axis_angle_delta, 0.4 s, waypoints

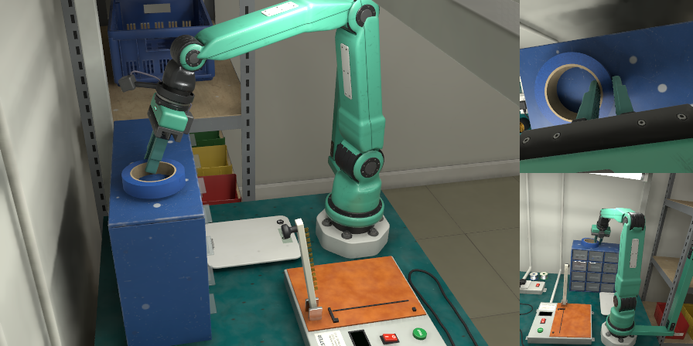R 458 114 321, 39 10 -92, 11 -99 -6, 20. Camera 436 1078 864, -16 -84 -51, -98 19 0

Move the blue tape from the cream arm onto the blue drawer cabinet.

position: -0.2 0.1 0.8; gripper: 5.9
